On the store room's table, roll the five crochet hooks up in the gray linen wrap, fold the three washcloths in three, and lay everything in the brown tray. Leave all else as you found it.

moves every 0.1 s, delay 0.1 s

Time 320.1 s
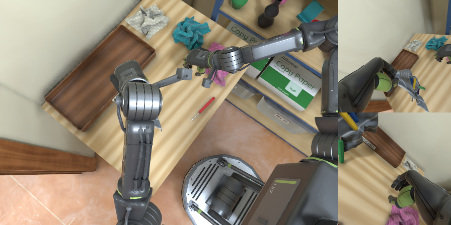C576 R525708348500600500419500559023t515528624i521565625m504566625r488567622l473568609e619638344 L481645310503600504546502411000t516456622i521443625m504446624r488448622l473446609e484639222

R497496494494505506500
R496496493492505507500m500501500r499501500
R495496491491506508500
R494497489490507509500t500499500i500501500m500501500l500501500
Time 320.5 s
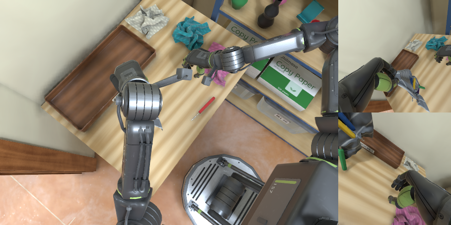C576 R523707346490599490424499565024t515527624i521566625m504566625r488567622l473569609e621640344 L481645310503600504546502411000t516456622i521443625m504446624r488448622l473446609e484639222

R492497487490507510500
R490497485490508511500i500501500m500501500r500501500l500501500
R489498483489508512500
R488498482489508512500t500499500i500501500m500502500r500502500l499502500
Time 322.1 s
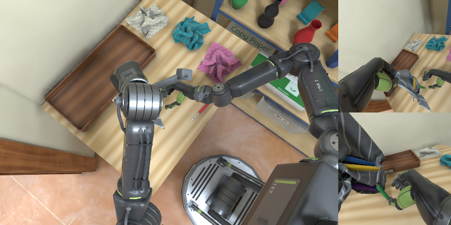C576 R496712317432562462451500587033t515523624i521570625m504571625r487571622l472573609e613680340 L481645310503600504546502411000t516456622i521443625m504446624r488448622l473446609e484639221

R500499499
hold
hold
hold
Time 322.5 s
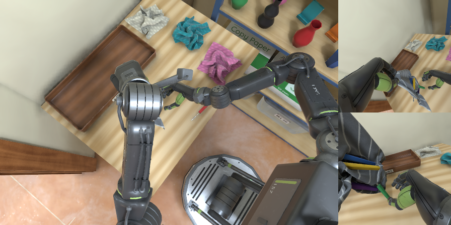C576 R496713317431562462452500588033t515523624i521570625m504571625r487571622l472573609e613682339 L481645309503600504546502411000t516456622i521443625m504446624r488448622l473446609e484639221

hold
R500498498
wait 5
R500500498
R497502496e498511495
R494504495m500499500e496522490
R491507493e494533483
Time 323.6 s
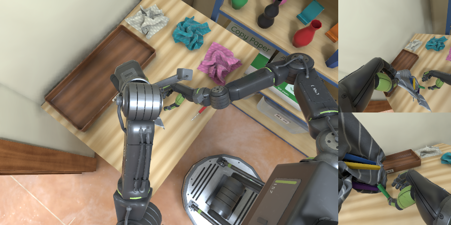C576 R495713316431562462452500588033t515523624i521570625m504571625r487571622l472573609e612686337 L481645310503600504546502411000t516456622i521443625m504446624r488448622l473446609e484639221

R490509492t500502500r501499500l500499500e492541476
R489509491t500501500e491549466 L500498498
R489508491r500499500e489556453
R489505492e485557441
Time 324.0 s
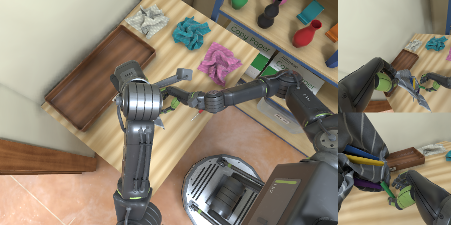C576 R490717313431562462451500587031t515524624i521570625m504570625r488571622l472573609e609706323 L481645309503600504546502411000t516456622i521443625m504446624r488448622l473446609e484639221

R494506496500500500500e485549437
R499505499e491528458
R501503500500501500500
hold
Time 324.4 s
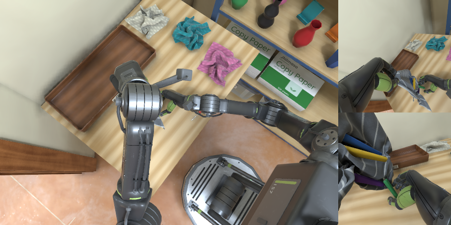C576 R488720312431562461451500587031t515524624i521570625m504570625r487570622l472572609e605719306 L481645309503600504546502411000t516456622i521443625m504446624r488448622l473446609e484639222

hold
hold
hold
hold
Rt500502500i500497500m500497500r500497500l500498500
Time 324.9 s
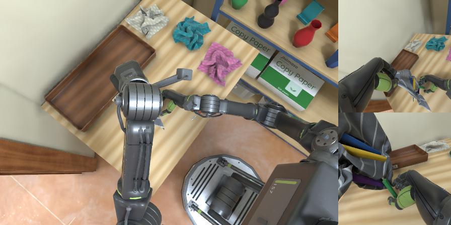C576 R488720312431561462452500588031t515524624i521570625m504570625r487570622l472572609e605719305 L481645309503600504546502411000t516456622i521443625m504446624r488448622l473446609e484639222

Rt500504499i500499500m500499500
Rt500502500i500497500m500498500r500498500l500498500
Rt500504500i500499500r500495500l500495500
Rt500502500i500496500m500496500r500498500l500497500
Rt500503500i500499500m500498500r500495500l500495500
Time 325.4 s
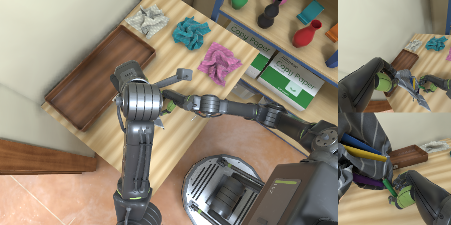C576 R488720312431561462452500588026t515527624i521568625m504568625r487567622l472570609e605719305 L481645309503600504546502411000t516456622i521443625m504446624r488448622l473446609e484639222

Rt500501500i500498500m500498500r500501500l500499500
Rt500504500r500497500l500496500
Rt500502500i500496500m500497500r500499500l500499500
Rt500503500i500499500m500499500r500496500l500497500
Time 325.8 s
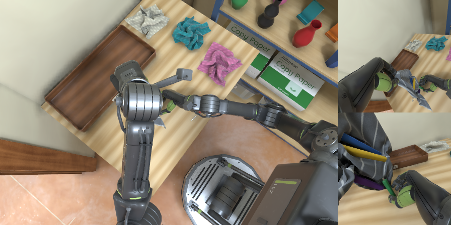C576 R488720312431561462452500588021t515530624i521566625m504565625r487564622l472566609e605719305 L481645309503600504546502411000t516456622i521443625m504446624r488448622l473446609e484639222

Rt499500500i500498500m500498500r501500500l500501500
Rt500504499r500496500l500497500
Rt500502500i500496500m500496500r500499500l500499500
Rt500503500i500499500m500499500r500497500l500496500
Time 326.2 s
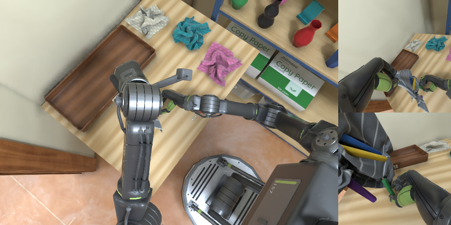C576 R488720312431561462452500588016t515532624i521563625m504563625r488562622l472564609e605719305 L481645309503600504546502411000t516456622i521443625m504446624r488448622l473446609e484639222

Rt500500501i500497500m500497500r500501500l501500500
Rt500503499r500496500l500496500
Rt501507498i499495499m500497499
Rt501509498i499495499m500497499r500495500l500496500
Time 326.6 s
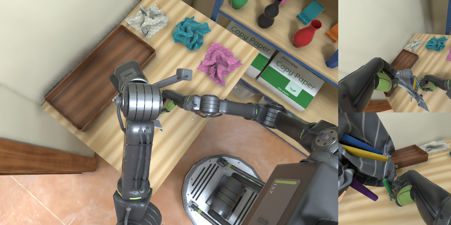C576 R488720312431561462452500588011t515534624i521561625m504560625r487560622l473561609e605719305 L481645309503600504546502411000t516456622i521443625m504446624r488448622l473446609e484639222

Rt501507498
Rt501507498i500495498
Rt501507498i500493498m500498500r500499500l500498500
hold
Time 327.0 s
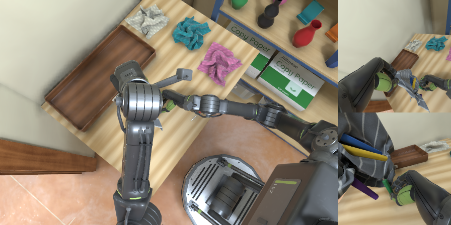C576 R488720312431561462452500588006t515537624i521561626m504557624r487555622l473557609e605719305 L481645309503600504546502411000t516456622i521443625m504446624r488448622l473446609e484639222

hold
Rt501508498r500499500
Rl500499500
hold
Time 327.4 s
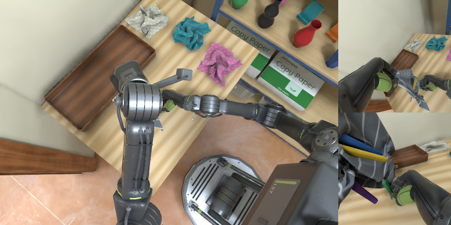C576 R488720312431561462452500588005t514538624i521560626m504556624r487554622l473556609e605719305 L481645309503600504546502411000t516456622i521443625m504446624r488448622l473446609e484639222

hold
hold
Rt502508498i499492498m500499500r500499500
hold
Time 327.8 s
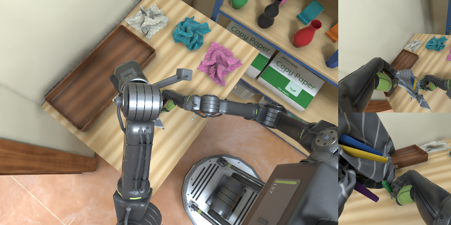C576 R488720312431561462452500588005t514538624i521560626m504556624r487553622l473555609e605719305 L481645309503600504546502411000t516456622i521443625m504446624r488448622l473446609e484639222

hold
Rt502509497m500499500r500499500l500499500
hold
hold
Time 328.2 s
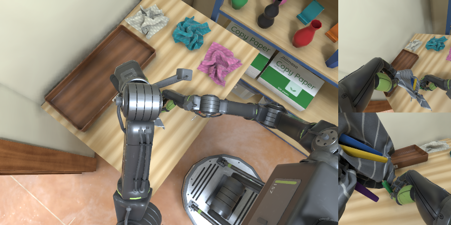C576 R488720312431561462452500588004t514538624i521560626m504555624r487552622l473554609e605719305 L481645309503600504546502411000t516456622i521443625m504446624r488448622l473446609e484639222

hold
hold
hold
hold
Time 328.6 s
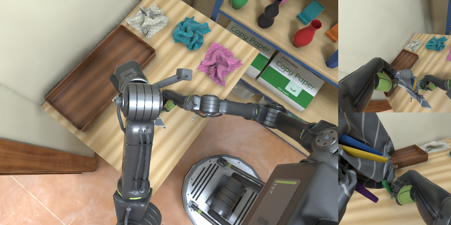C576 R488720312431561462452500588004t514539624i521560626m504554624r487552622l473554609e605719305 L481645309503600504546502411000t516456622i521443625m504446624r488448622l473446609e484639222

hold
hold
hold
hold
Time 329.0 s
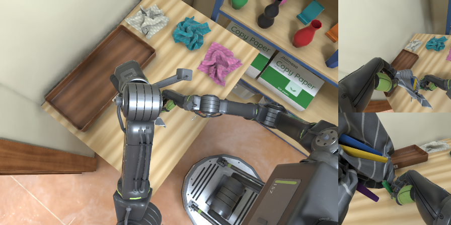C576 R488720312431561462452500588004t514539624i521560626m504554624r487552622l473554609e605719305 L481645309503600504546502411000t516456622i521443625m504446624r488448622l473446609e484639222

hold
hold
hold
Rt502506499i500494499
Rt500501500i500499500
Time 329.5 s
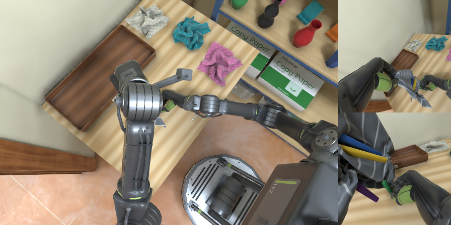C576 R488720312431561462452500588004t514539624i521560626m504554624r487552622l473554609e605719305 L481645309503600504546502411000t516456622i521443625m504446624r488448622l473446609e484639222

Rt500498500i500501500m500502500r500502500l500502500
Rt500497499i500504499m500504500r500504500l500504500
Rt500493499i500506499m500508500r500509500l500508500
Rt501489500i500509499m500511501r500512500l500510500
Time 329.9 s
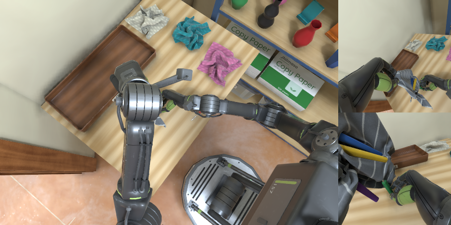C576 R488720312431561462452500588009t513536624i521563626m504557624r487554622l473557609e605719305 L481645309503600504546502411000t516456622i521443625m504446624r488448622l473446609e484639222

Rt501491501i500504500r500509499l501508500
Rr500508500l500508500
hold
Rt501500500i500499500l499504500
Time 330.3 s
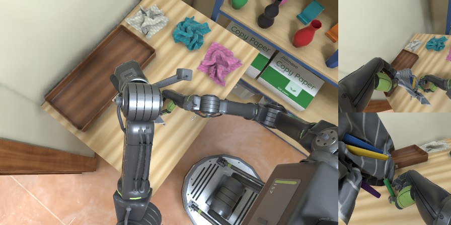C576 R488720312431561462452500588026t514526624i521569626m504566625r487565621l474566609e605719305 L481645309503600504546502411000t516456622i521443625m504446624r488448622l473446609e484639222

hold
R498498498e498497505
R497497497e497494509
R497497498e498493512
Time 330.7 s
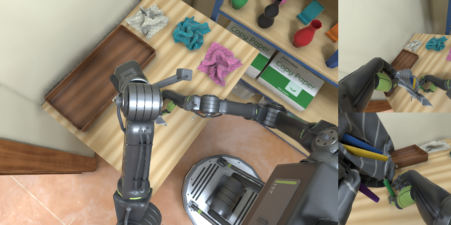C576 R488720312431561462452500588026t515526624i521568626m504567625r487568622l473570609e605719306 L481645309503600504546502411000t516456622i521443625m504446624r488448622l473446609e484639222

R498499498e499493511
Re499495507
hold
hold
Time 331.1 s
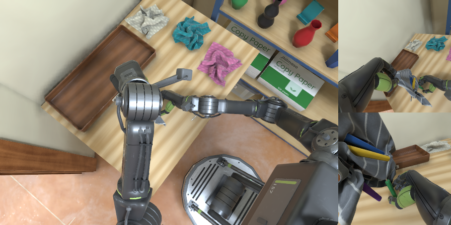C576 R487719312431561462452500588026t515526624i521568626m504567625r487568622l473570609e604716310 L481645309503600504546502411000t516456622i521443625m504446624r488448622l473446609e484639222

R500499499500499500500
hold
hold
hold
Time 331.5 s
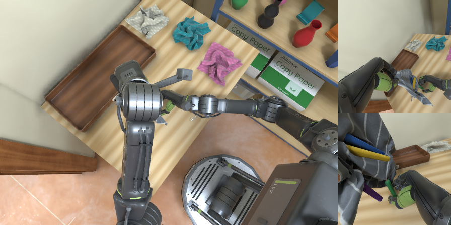C576 R487719312431561461451500587026t515526624i521568626m504567625r487568622l473570609e604716310 L481645309503600504546502411000t516456622i521443625m504446624r488448622l473446609e484639222

Rt500502500i500498500m500498500r500498500l500499500
Rt500504499i500497499m500499499r500493500l500493500
Rt501508498i500495499m500498499
Rt500502500i500498500m500499500r500494500l500494500
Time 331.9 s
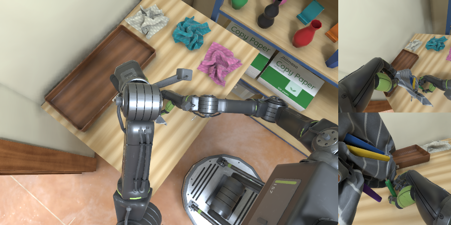C576 R487719312431561461451500587023t515528624i521566625m504566625r487566622l473568609e604716310 L481645309503600504546502411000t516456622i521443625m504446624r488448622l473446609e484639222

Rt500504499i500498499m500499500
Rt500506499i500497499m500498500r500499500
Rt500498500i500501500m500500501r500501500l500501500
Rt500499500i500500501m501500500r500499500l500499500
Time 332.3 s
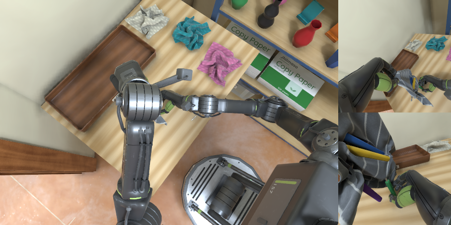C576 R487719312431561461451500587015t515534623i521562624m504564625r487560622l473562609e604716310 L481645309503600504546502411000t516456622i521443625m504446624r488448622l473446609e484639222

Rt500503500i500497500m500499500
Rt500507499i500495499m500498499l500498500
Rt500497501i500501500m499500500r500502500l500502500
Rt500499500i500499500m500499500r500498500l500498500
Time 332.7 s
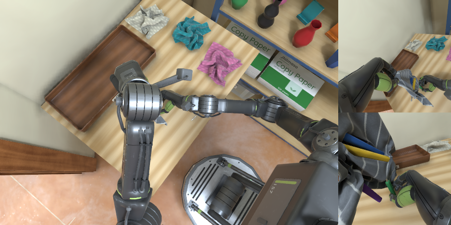C576 R487719312431561461451500587011t515536623i521561625m504563625r487559622l473561609e604716310 L481645309503600504546502411000t516456622i521443625m504446624r488448622l473446609e484639222

Rt501504499i500497499m500498500
Rt501508498i500495499
Rm500498499
Rl500499500
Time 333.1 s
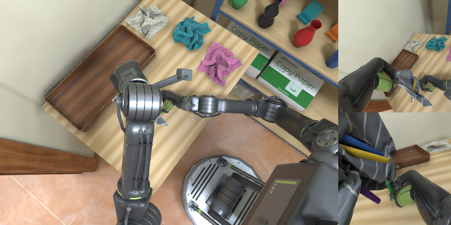C576 R487719312431561461451500587010t516536623i521560625m504562625r487558622l473560609e604716310 L481645309503600504546502411000t516456622i521443625m504446624r488448622l473446609e484639222

hold
Ri500496499m500498500
Rr500499500
hold
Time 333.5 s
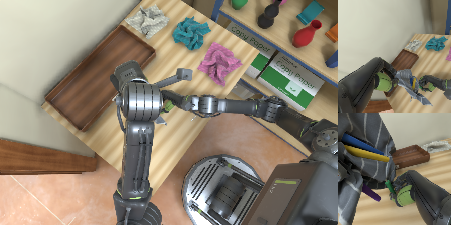C576 R487719312431561461451500587009t516536623i521560625m504561625r487557622l473559609e604716310 L481645309503600504546502411000t516456622i521443625m504446624r488448622l473446609e484639222

Rt500506499l500499500
Ri499495499
hold
Rm500497499r500499500l500499500
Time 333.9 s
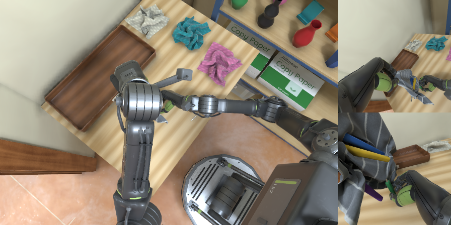C576 R487719312431561461451500587009t515537623i521560625m504561625r487556622l473558609e604716310 L481645309503600504546502411000t516456622i521443625m504446624r488448622l473446609e484639222

Rt501507498i500494498r500498500
Rl500499500
hold
hold
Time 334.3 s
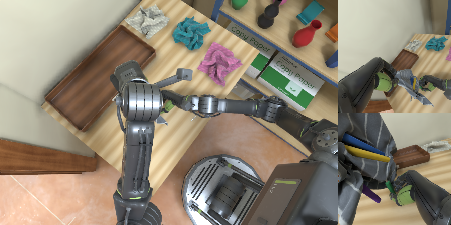C576 R487719312431561461451500587009t515536624i521560625m504561625r487555622l473557609e604716310 L481645309503600504546502411000t516456622i521443625m504446624r488448622l473446609e484639222

hold
hold
hold
hold
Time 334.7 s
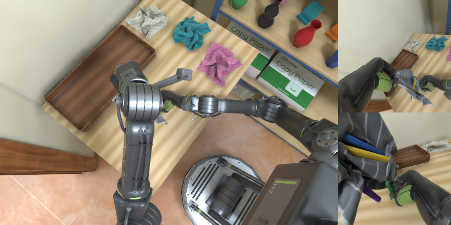C576 R487719312431561461451500587009t515536624i521559625m504560625r487554622l473557609e604716310 L481645309503600504546502411000t516456622i521443625m504446624r488448622l473446609e484639222

L500497498
L500494498
L500492498
L499491498
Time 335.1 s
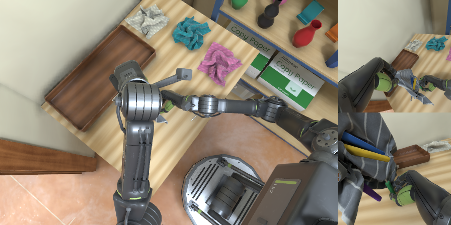C576 R487719312431561461451500587009t515536624i521559625m504560625r487554622l473557609e604716310 L481644309503600504546502411000t516456622i521443625m504446624r488448622l473446609e484638222

L499491498
L499490498
L499489498
L499488497
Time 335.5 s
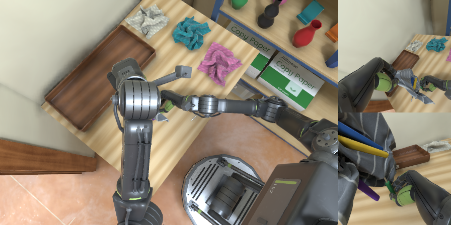C576 R487719312431561461451500587009t515536624i521559625m504560625r487554622l473557609e604716310 L480641309503600504546502411000t516456622i521443625m504446624r488448622l473446609e485636222

L499489497
L499489498
L498488498e503490499
L498489498
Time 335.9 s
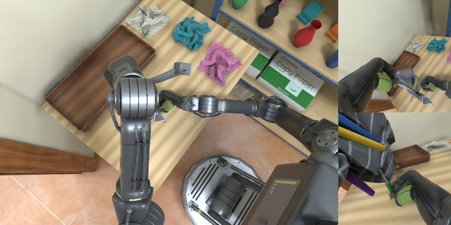C576 R487719312431561461451500587009t515536624i521559625m504560625r487554622l473557609e604716310 L479637309503600504546502411000t516456622i521443625m504446624r488448622l473446609e486633223

L498490497
L500491498
L499492498
L499494498
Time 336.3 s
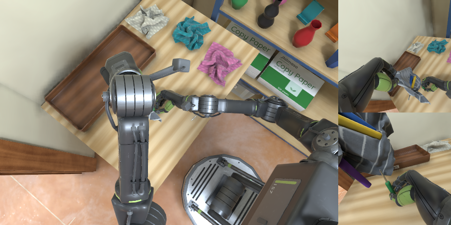C576 R487719312431561461451500587009t515536624i521559625m504560625r487554622l473557609e604716310 L478633308503600504546502411000t516456622i521443625m504446624r488448622l473446609e487629223

L500496498
hold
hold
hold
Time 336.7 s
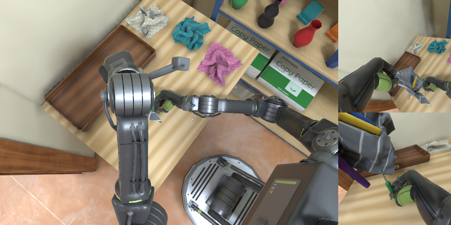C576 R487719312431561461451500587009t515536624i521559625m504560625r487554622l473557609e604716310 L478631308503600504546502411000t516456622i521443625m504446624r488448622l473446609e487628223

hold
hold
hold
hold
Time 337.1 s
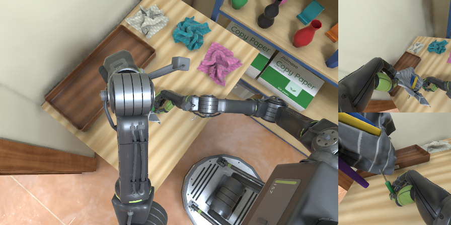C576 R487719312431561461451500587009t515536624i521559625m504560625r487554622l473557609e604716310 L478632308503600504546502411000t516456622i521443625m504446624r488448622l473446609e487629223

hold
hold
hold
hold
